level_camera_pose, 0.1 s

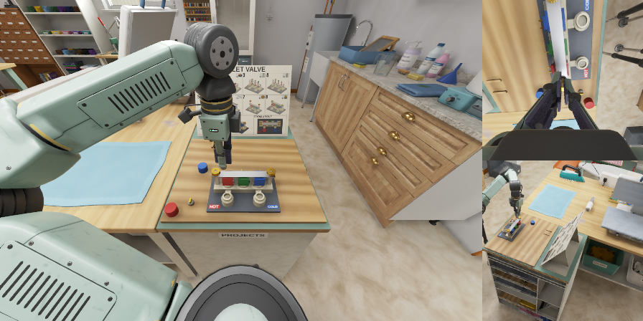R -49 292 315, 0 100 1, -12 1 -99, 3. Base. Head 0 43. Camera 434, 0 68 73, 100 0 0
R488573329500600501488501401003 B500500500 E500500

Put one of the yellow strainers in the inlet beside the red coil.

R489578320500600500497500400000
